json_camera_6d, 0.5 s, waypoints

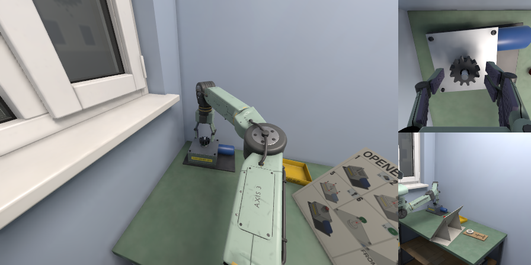R 30 21 730, 0 86 52, 95 16 -26, 74. Base. Camera 535, 0 -86 -51
{"arm": {"position": [0.030, 0.021, 0.730], "rotation": [0.306, -0.493, 0.814, 0.952, 0.156, -0.263], "gripper": 0.074}, "base": [0.000, 0.000, 0.000]}

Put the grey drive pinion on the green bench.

{"arm": {"position": [0.030, 0.036, 0.738], "rotation": [0.306, -0.493, 0.815, 0.952, 0.156, -0.263], "gripper": 0.074}, "base": [0.000, 0.000, 0.000]}
